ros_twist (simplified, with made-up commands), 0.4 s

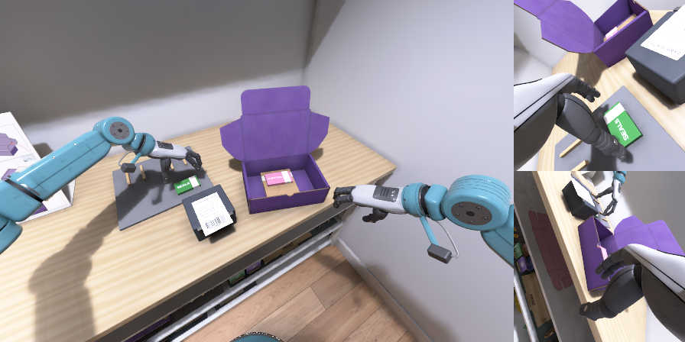R 431 -246 903, 27 0 -96, 52 84 14, 60, tips 15 9 125, 21 84 126, 4 84 126. L 592 243 870, 1 -2 -100, -52 86 -2, 95, tips 16 8 124, 21 -102 126, 4 -102 125. Base. Head 0 46. Camera 164 0 1326, 70 0 -72, 0 -100 0

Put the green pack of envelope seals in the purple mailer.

right_twist: {linear: {x: 0.000, y: 0.000, z: 0.000}, angular: {x: 0.00, y: 0.00, z: 0.00}}
right_gripper: {position: 0.060}
right_thumb: {thumb_x: 0.000, thumb_y: 0.000, thumb_z: 0.000}
right_index: {index_x: 0.000, index_y: 0.000, index_z: 0.000}
right_middle: {middle_x: 0.000, middle_y: 0.000, middle_z: 0.000}
left_twist: {linear: {x: 0.000, y: -0.005, z: -0.088}, angular: {x: 0.00, y: 0.00, z: -0.02}}
left_gripper: {position: 0.095}
left_thumb: {thumb_x: 0.000, thumb_y: 0.000, thumb_z: 0.000}
left_index: {index_x: 0.000, index_y: 0.000, index_z: 0.000}
left_middle: {middle_x: 0.000, middle_y: 0.000, middle_z: 0.000}
cmd_vel: {linear: {x: 0.000, y: 0.000}, angular: {z: 0.000}}
head: {pan: 0.00, tilt: 0.00}
